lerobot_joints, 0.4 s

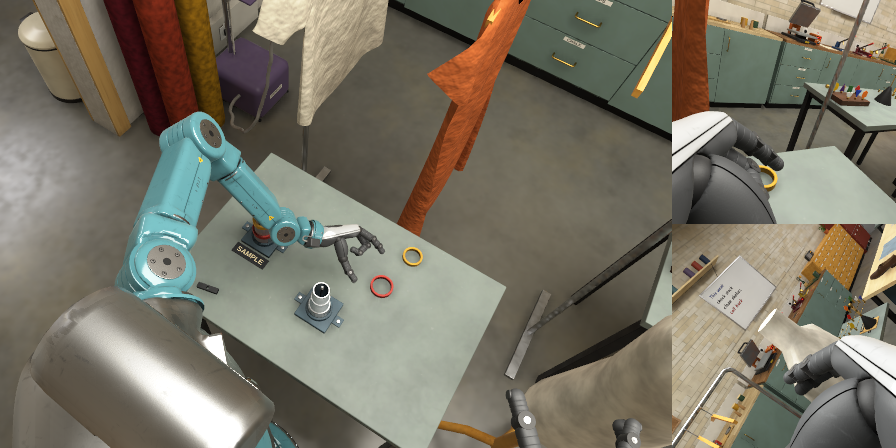R joints 97 44 -39 127 -123 81 -32, 426 -103 745, 46 89 0, 88 -46 -15, 96, tips 15 -12 123, 21 106 124, 4 106 125. L joints 62 74 -115 101 -68 -30 -143, 444 342 142, 44 -71 -54, -85 -53 0, 58, tips 15 4 124, 15 -96 125, 6 -43 74. Torso joints 470. Base. Camera 149 -106 1247, 20 45 -87, 96 -27 8
{"right_j1.pos": 96.9, "right_j2.pos": 44.2, "right_j3.pos": -39.5, "right_j4.pos": 127.4, "right_j5.pos": -123.4, "right_j6.pos": 80.7, "right_j7.pos": -31.8, "right_grip.pos": 100, "right_thumb_x.pos": 15.0, "right_thumb_y.pos": -12.0, "right_thumb_z.pos": 123.1, "right_index_x.pos": 21.2, "right_index_y.pos": 105.6, "right_index_z.pos": 124.3, "right_middle_x.pos": 4.0, "right_middle_y.pos": 106.3, "right_middle_z.pos": 125.3, "left_j1.pos": 62.0, "left_j2.pos": 74.2, "left_j3.pos": -115.0, "left_j4.pos": 100.8, "left_j5.pos": -68.0, "left_j6.pos": -30.4, "left_j7.pos": -143.5, "left_grip.pos": 61, "left_thumb_x.pos": 14.6, "left_thumb_y.pos": 3.7, "left_thumb_z.pos": 124.4, "left_index_x.pos": 15.4, "left_index_y.pos": -96.3, "left_index_z.pos": 125.3, "left_middle_x.pos": 6.3, "left_middle_y.pos": -43.2, "left_middle_z.pos": 74.2, "t1.pos": 470.0, "forward.pos": 0.0, "left.pos": 0.0, "turn_left.pos": 0.0}

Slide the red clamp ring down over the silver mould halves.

{"right_j1.pos": 96.9, "right_j2.pos": 44.2, "right_j3.pos": -39.5, "right_j4.pos": 127.5, "right_j5.pos": -123.4, "right_j6.pos": 80.7, "right_j7.pos": -31.8, "right_grip.pos": 100, "right_thumb_x.pos": 15.0, "right_thumb_y.pos": -12.0, "right_thumb_z.pos": 123.1, "right_index_x.pos": 21.2, "right_index_y.pos": 105.6, "right_index_z.pos": 124.3, "right_middle_x.pos": 4.0, "right_middle_y.pos": 106.3, "right_middle_z.pos": 125.3, "left_j1.pos": 58.9, "left_j2.pos": 58.4, "left_j3.pos": -117.8, "left_j4.pos": 75.4, "left_j5.pos": -86.9, "left_j6.pos": -29.8, "left_j7.pos": -120.9, "left_grip.pos": 61, "left_thumb_x.pos": 14.7, "left_thumb_y.pos": 2.7, "left_thumb_z.pos": 124.4, "left_index_x.pos": 15.4, "left_index_y.pos": -96.4, "left_index_z.pos": 125.3, "left_middle_x.pos": 6.3, "left_middle_y.pos": -43.6, "left_middle_z.pos": 73.6, "t1.pos": 470.0, "forward.pos": 0.0, "left.pos": 0.0, "turn_left.pos": 0.0}
